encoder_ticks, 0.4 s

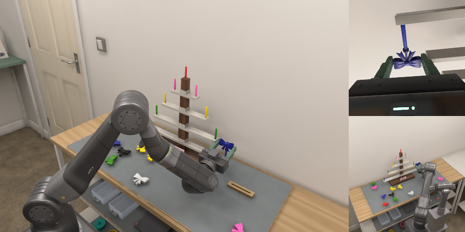R joints 46 49 82 129 67 37, 654 -326 164, 98 1 18, -1 100 1, 64. Torso joints 336. Base. Camera -161 -703 773, 69 55 -48, 63 -78 2
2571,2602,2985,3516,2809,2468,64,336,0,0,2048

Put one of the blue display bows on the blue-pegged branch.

2572,2614,2987,3519,2818,2458,58,336,0,0,2048
